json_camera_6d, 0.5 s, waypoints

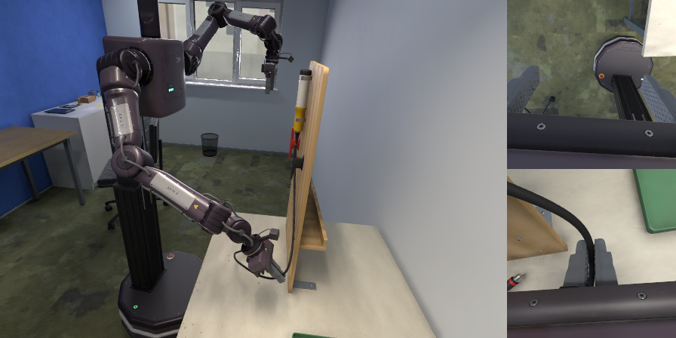R 83 329 804, 62 75 23, -17 42 -89, 6. L 78 -386 1278, -6 90 43, -21 41 -89, 110. Base. Camera 760, 6 -90 -43
{"right": {"position": [0.083, 0.329, 0.804], "rotation": [0.766, -0.511, -0.389, -0.172, 0.420, -0.891], "gripper": 0.006}, "left": {"position": [0.078, -0.386, 1.278], "rotation": [0.976, 0.142, -0.164, -0.208, 0.410, -0.888], "gripper": 0.110}, "base": [0.000, 0.000, 0.000]}

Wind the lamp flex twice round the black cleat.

{"right": {"position": [0.089, 0.273, 0.688], "rotation": [0.766, -0.508, -0.394, -0.178, 0.421, -0.889], "gripper": 0.005}, "left": {"position": [0.078, -0.386, 1.278], "rotation": [0.976, 0.141, -0.164, -0.209, 0.410, -0.888], "gripper": 0.110}, "base": [0.000, 0.000, 0.000]}
